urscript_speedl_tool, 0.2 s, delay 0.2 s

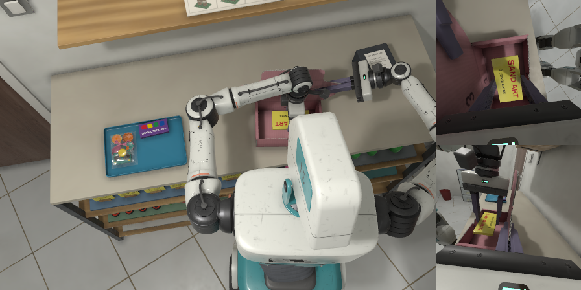R 258 1246 706, -94 34 2, 2 0 100, 2. L 162 1305 626, -2 100 -1, -1 -1 -100, 68. Base. Camera 2240, -7 92 38, 100 7 0

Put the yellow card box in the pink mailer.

speedl(in_tool([0.000, 0.000, 0.000, 0.00, 0.00, 0.00]), a=5) # right
rq_move(255) # right
speedl(in_tool([0.004, 0.000, 0.155, 0.00, 0.00, 0.00]), a=5) # left
rq_move(124) # left
set_base([0.000, 0.000, 0.00])
